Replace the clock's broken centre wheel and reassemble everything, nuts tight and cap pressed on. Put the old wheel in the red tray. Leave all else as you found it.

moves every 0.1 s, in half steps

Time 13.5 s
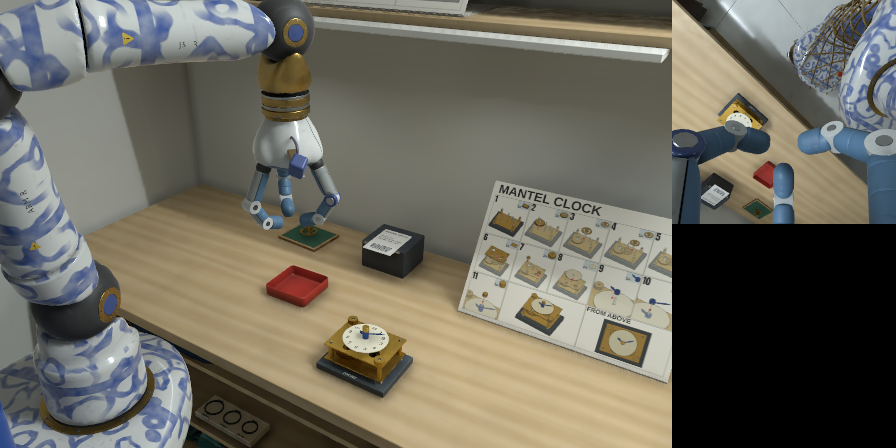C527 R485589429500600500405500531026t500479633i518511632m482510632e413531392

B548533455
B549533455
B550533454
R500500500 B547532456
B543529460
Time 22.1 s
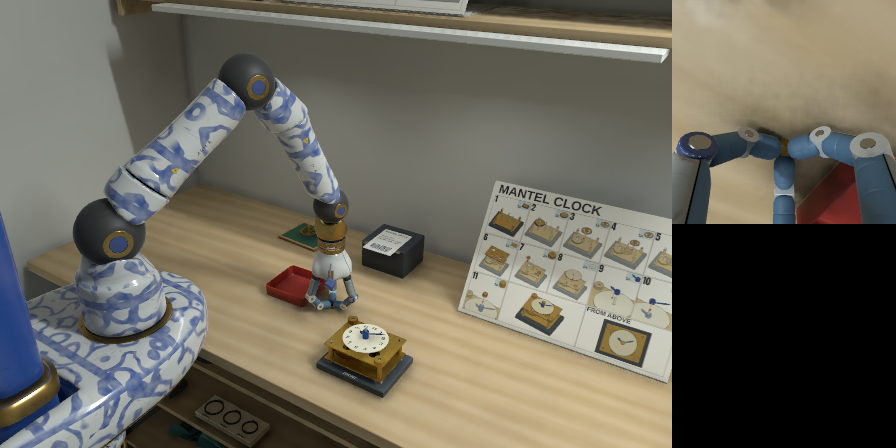C527 R498691525500600500415500553008t500488632i510507633m490506633e462559500

Rt500498500i502501500m498501500
Rt500497500i502501500m498501500
Rt500495500i504502500m496502500
Rt500493500i506503500m493504500
hold
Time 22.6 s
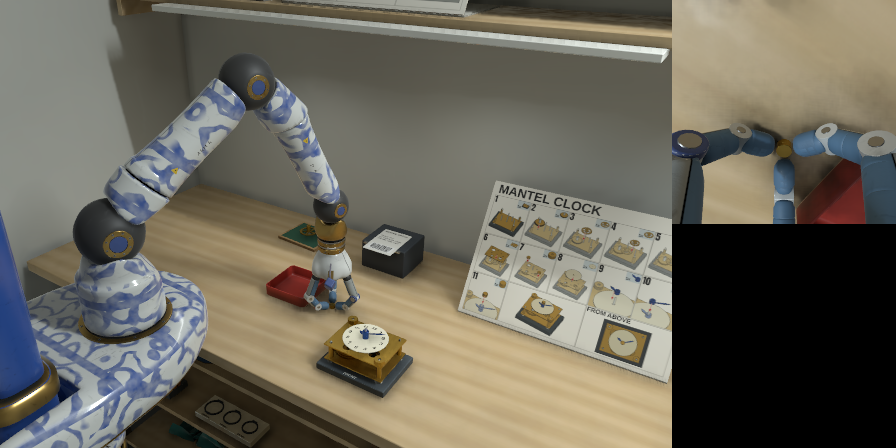C527 R498691525500600500415500553021t500481632i516509633m484509633e462559500

Rm496502500
hold
hold
R500498500
R501484496
R504466490500502500500
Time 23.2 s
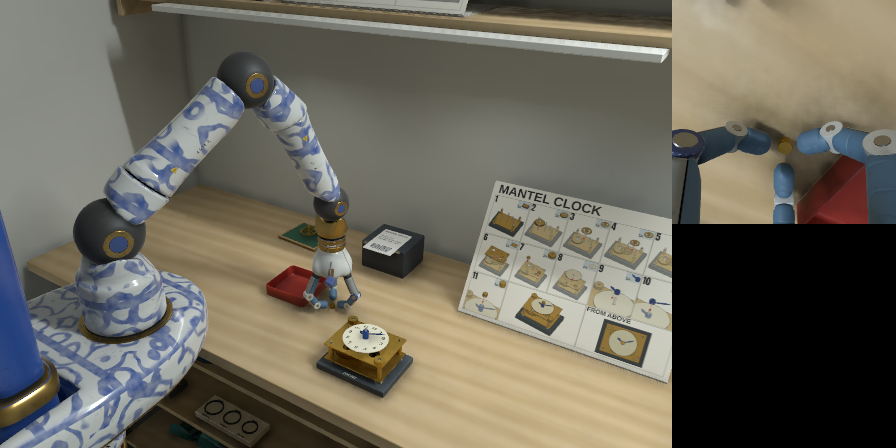C527 R498688524500600500415500553026t500479632i518511633m482510633e462558499

R510454470500510500500e481468479
R516448446500518500500
R523446428500522500500
R526450419499526501500
R527454415499528501500
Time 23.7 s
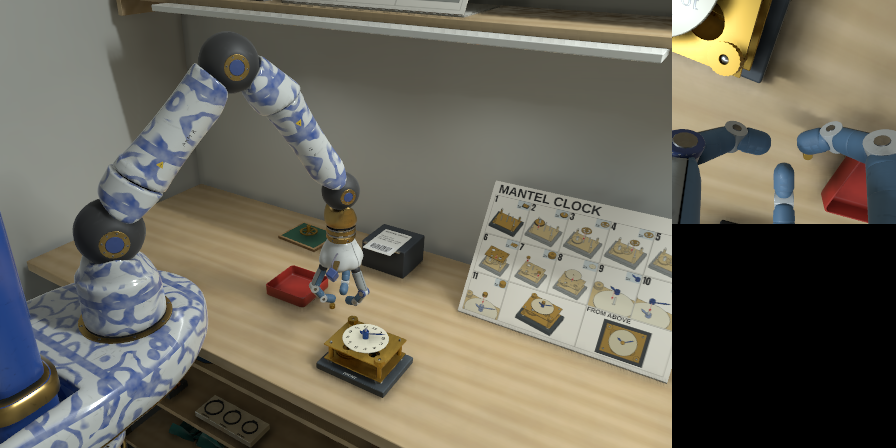C527 R504675508500600500427500568026t500479632i518511633m482510633e458548489

R527456412500528500500
R527460412500528500500
R529464413499526501500
R529468413499526501500
R529474416500526500500
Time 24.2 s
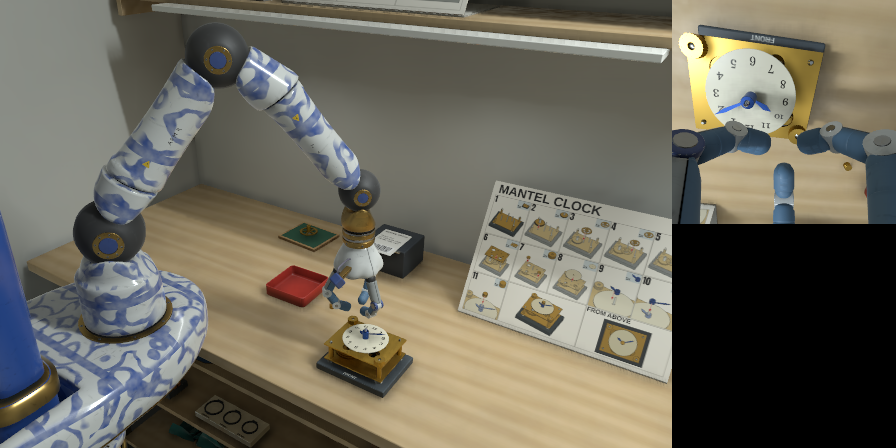C527 R512665484500600500446500584026t500479632i518511633m482510633e456543477

R522490432500522500500
R517504452499516501500
R507508476
R503504491499504499500
hold
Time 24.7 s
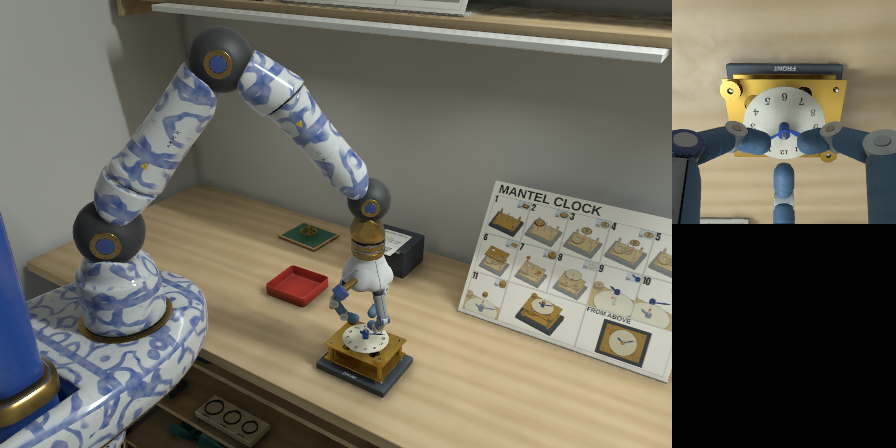C527 R515665475500600500455500589026t500479632i518511633m482510633e458544473

hold
R500514500
R500526500
R500532500
R500528500
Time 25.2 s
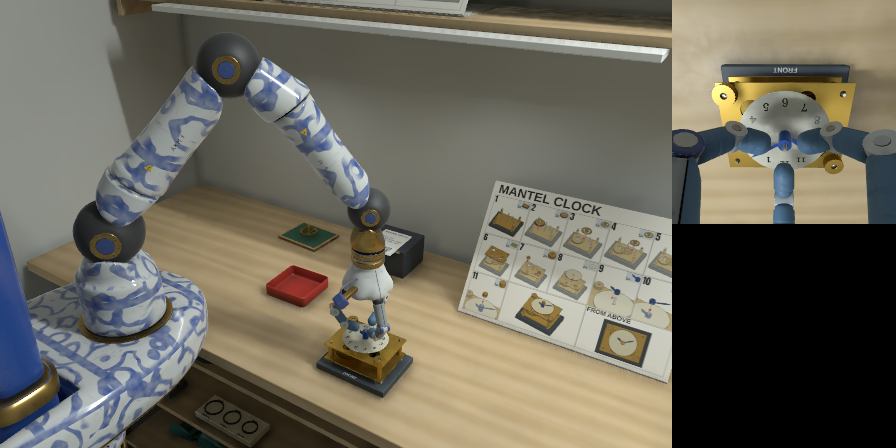C527 R515671475500600500455500589026t500479632i518511633m482510633e460546474

R497518500
hold
hold
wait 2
Rt500503501i497498500m502499500
Rt500505501i495497500m504497500
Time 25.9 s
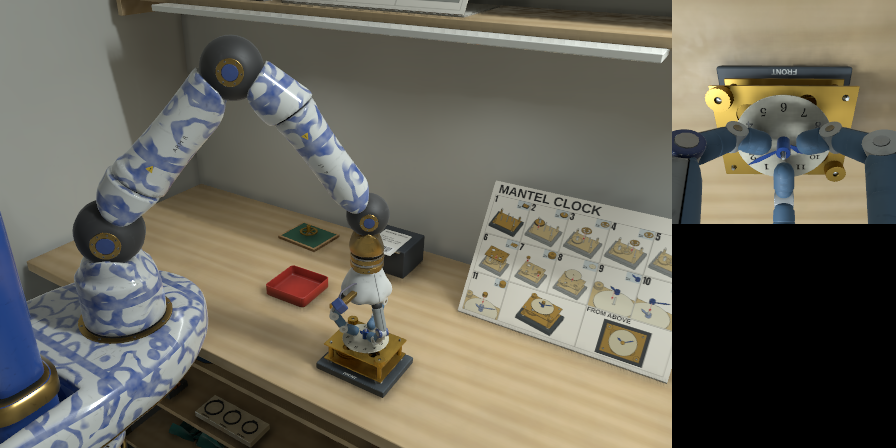C527 R515672475500600500455500589025t500480632i517510633m482510633e461547474

Rt500505500
Rt500505500i495497500m504497500
Rt500504500i495497500m505498500
Rt500504500i495497500m505498500
Rt500504500m505498500
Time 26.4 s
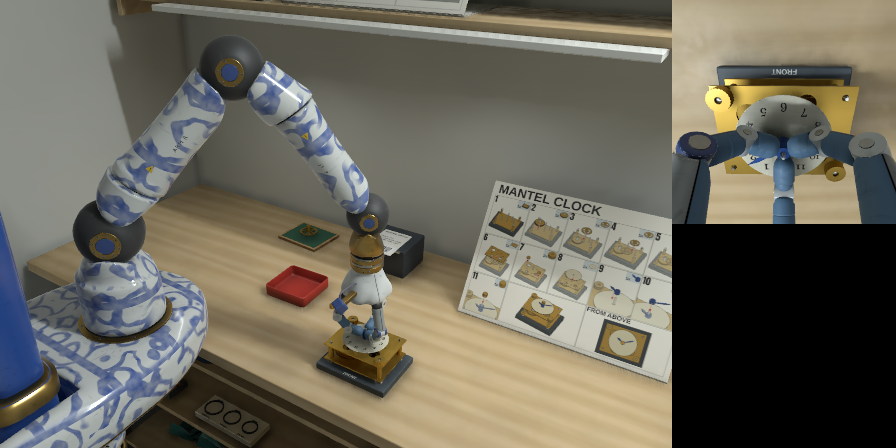C527 R515672475500600500455500589009t500487633i510506634m489507633e461547474

Rt500501498i497498497m502499498
Rt500503497i494497495m504497496
Rt500504496i492495493m506496494
Ri494496495
hold
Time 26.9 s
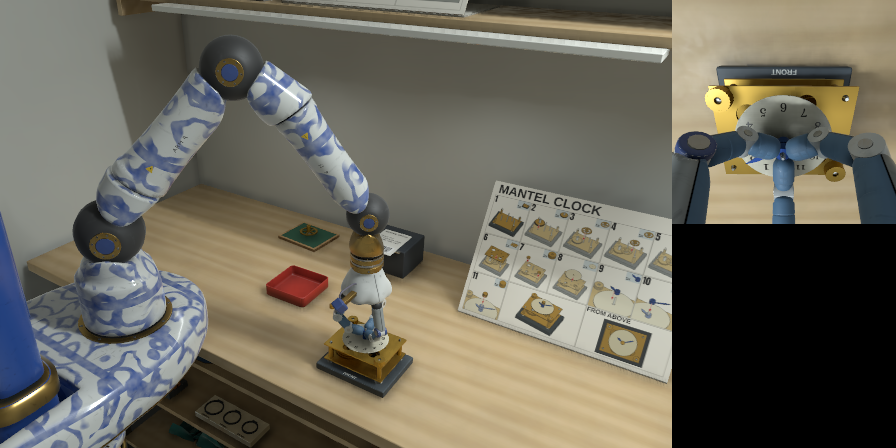C527 R514672475500600500455500589007t500488632i509506632m490506631e461547474

R501496501
R501482501
R500466500m505497497
R503452500500498500500t500505496i493495494m506497496
R509448506500496500500t500506496i492495493m507496495
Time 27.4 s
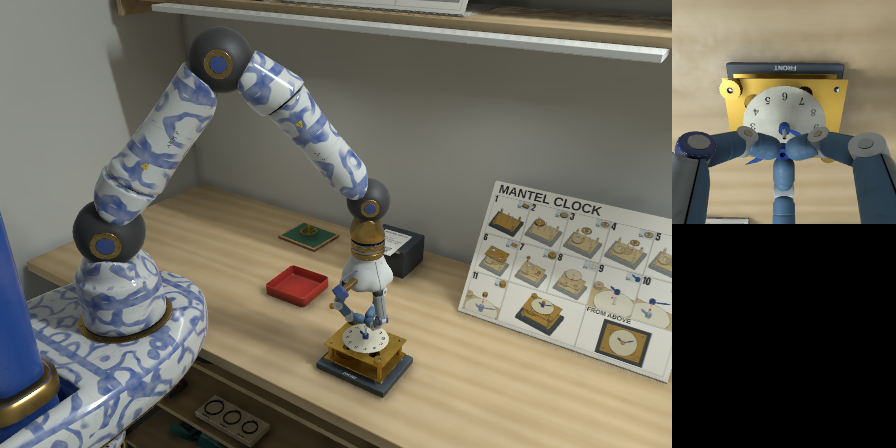C527 R515664476500600500454500589007t500488631i509505632m490506631e458544473

R531456522500488500500i491494493
R556472540500478500500t500506496m508495494
R568504550500472503500e544538524
R571532550500470500500
R571550550500470500500
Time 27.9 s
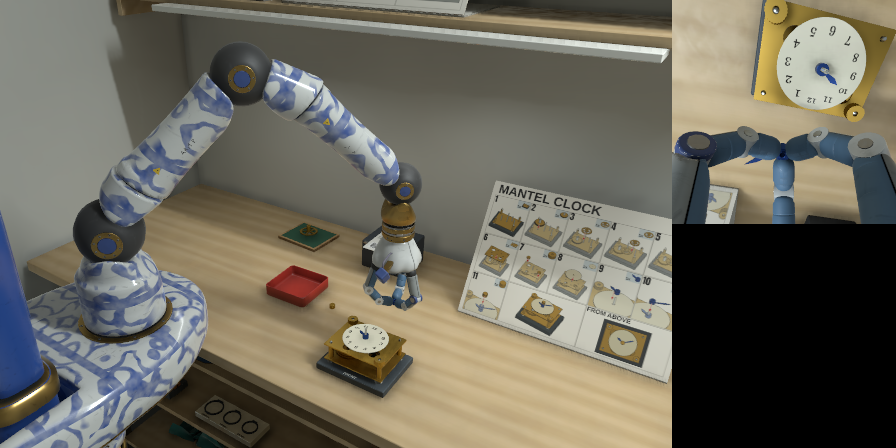C527 R530664487499600500436500576007t500488631i509505632m490506631e464550477

R567558549501472499500
R566564547501472499500
R561568543500474497500
R554570539500478497500
R547570535500480497500
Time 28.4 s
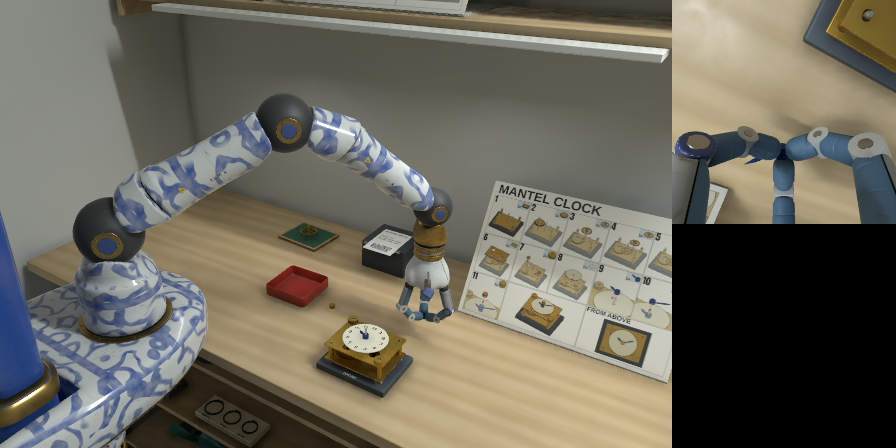C527 R545679498499600499421499561007t500488631i509505632m490506631e480571482

R534558525500486497500
R519546515503492497500
R506534506
R503526500
R501514501
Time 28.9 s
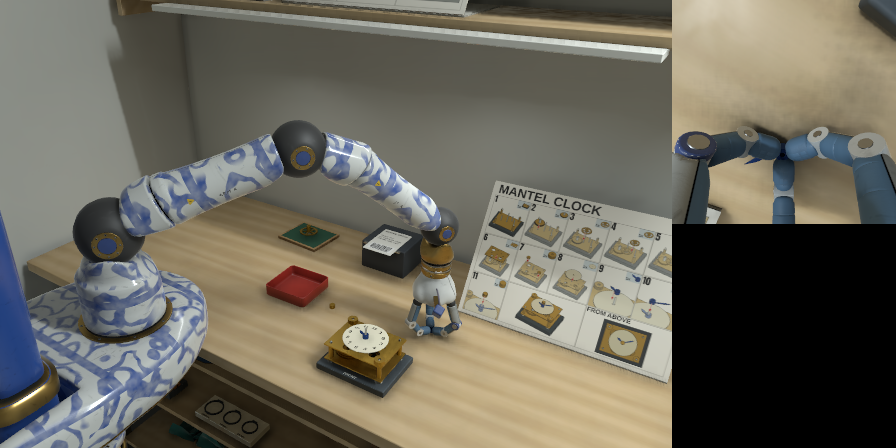C527 R550691502500600500416499555007t500488631i509505632m490506631e485583484

hold
hold
hold
Rt500503498i496496497m504497497
Rt500501500i499500500m501500500
Rt500499500i501500500m499500500
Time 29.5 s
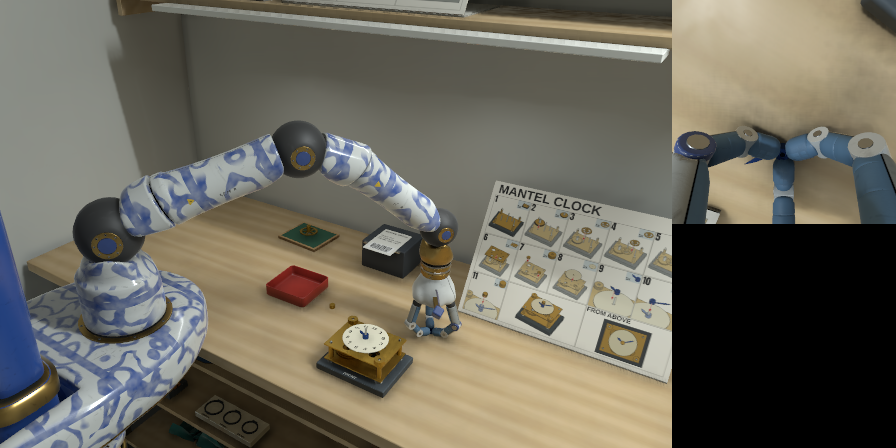C527 R550692502500600501416500555007t500487632i509506632m490506631e485583484

Rt500498500i501501500m498501500
Rt500498499i502501499
Rt500497499i502501499m498501499
Rt500494500i507504500m494504500
hold
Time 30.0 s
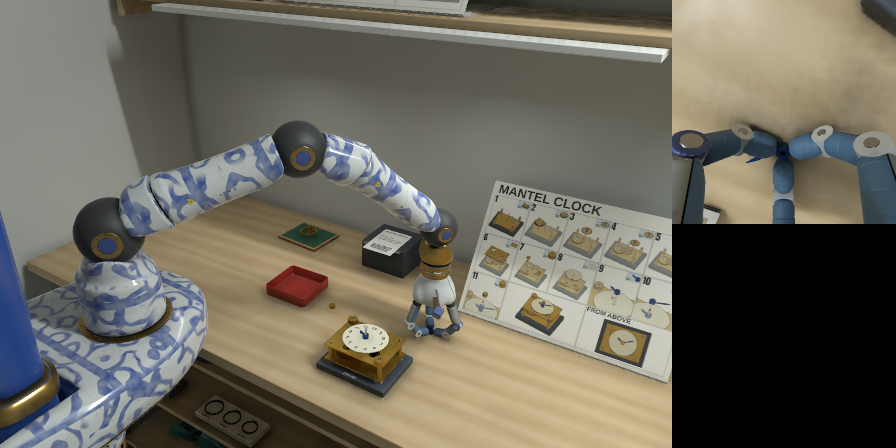C527 R550692502500600501416500555016t500483631i512508631m486507631e485583484

Rt500496501m496503501
Ri503501501m498501501
R497488497
R494470494500502500500
R480452486500508500500
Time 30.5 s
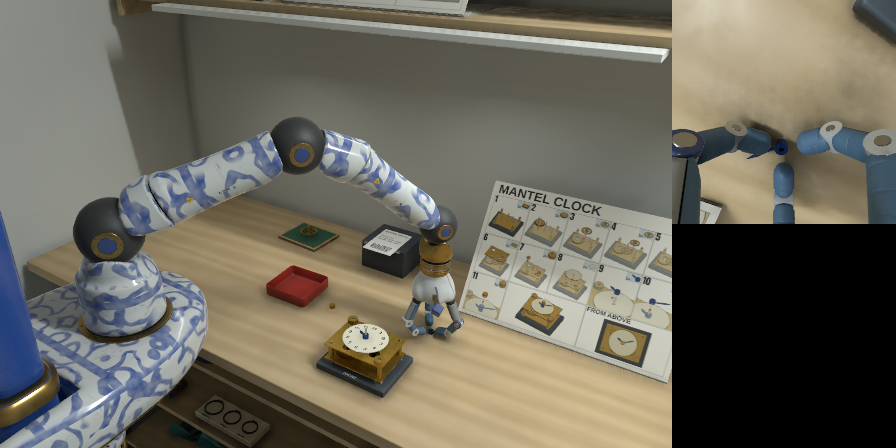C527 R549690502500600501417500555025t500479632i518510633m482510632e484580484

R460442469500518500500
R440440455499524501500
R430442448499528501500
R425448446499532501500e445420485
R422452443500534503500e442426485
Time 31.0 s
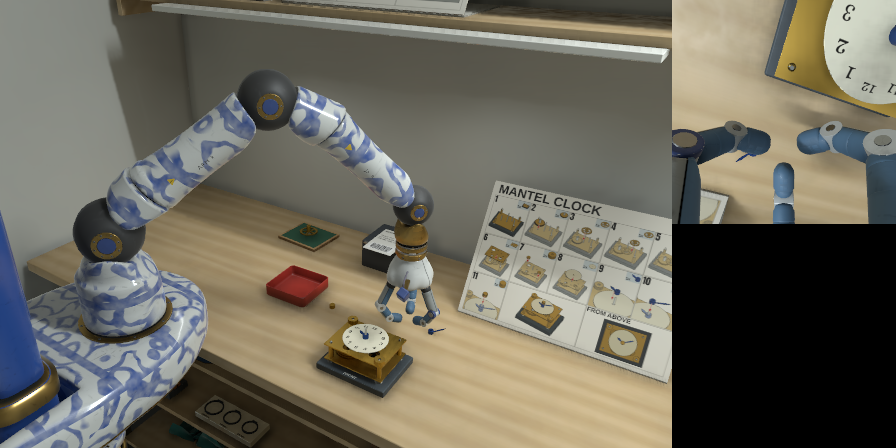C527 R534674490501600500431501573026t500479632i518510633m482510632e472559479

R420458441500534503500
R423466441500532503500
R433478451500528503500
R450496465500520503500
R471506478499512501500
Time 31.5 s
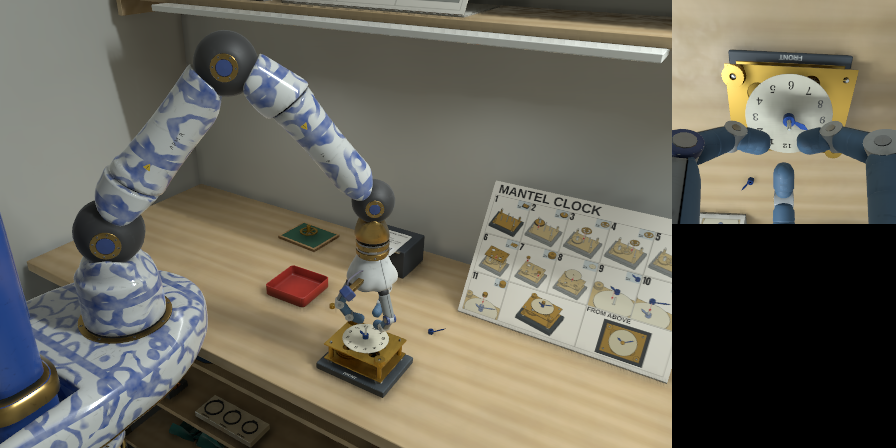C527 R516667477501600501452500588026t500479632i518510633m482510632e459545474

R489506489
hold
hold
hold
R500514500
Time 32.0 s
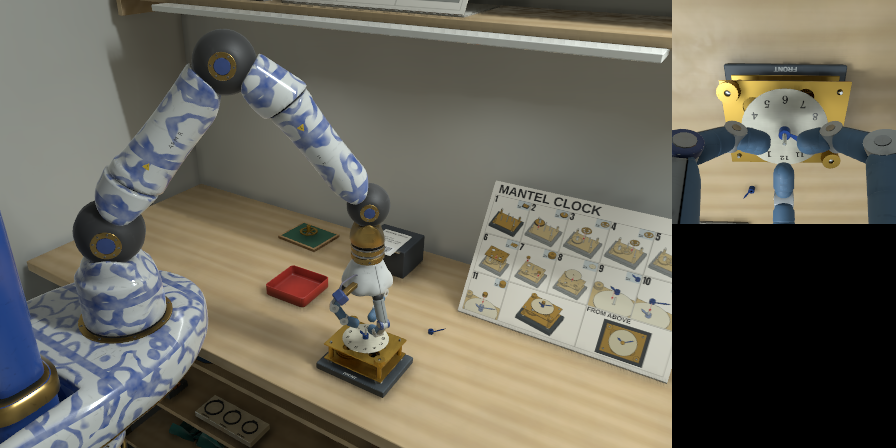C527 R515668475500600500455500589026t500479632i518510633m482510632e459545474

R497528500
R499532499
R500528500
R500516500
R500506500
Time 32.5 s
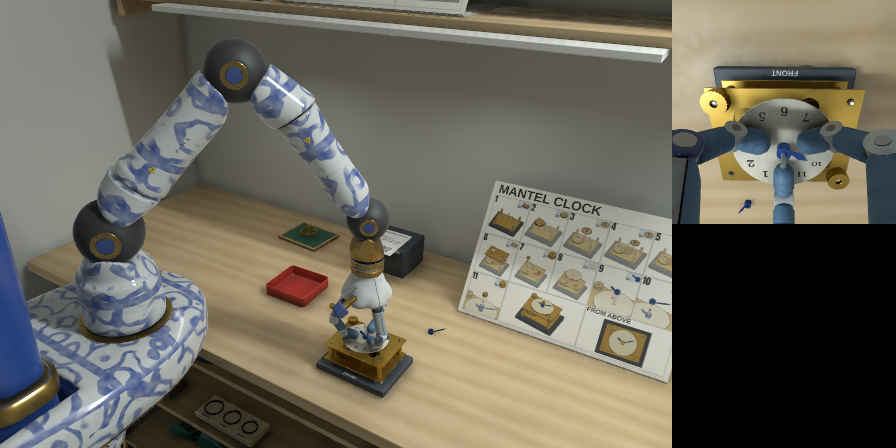C527 R515674475500600500455500589025t500479632i518510633m482510632e463548474

hold
hold
Rt500506500i496498500m504498500
hold
hold
Rt500504501i496498501m504498501
